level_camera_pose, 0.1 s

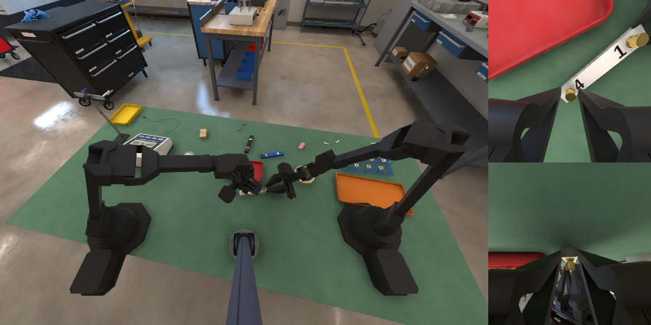R 101 641 312, -82 57 -12, 15 1 -99, 19. L -5 627 296, -1 100 1, 80 1 -60, 21. Head 0 55. Camera 1508, 0 82 57, 100 0 0
R525660328418557488515501401019 L499657324499600501580501440021 E500500

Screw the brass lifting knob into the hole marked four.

R525660328418557488515501401009 L499657324499600500598501480021
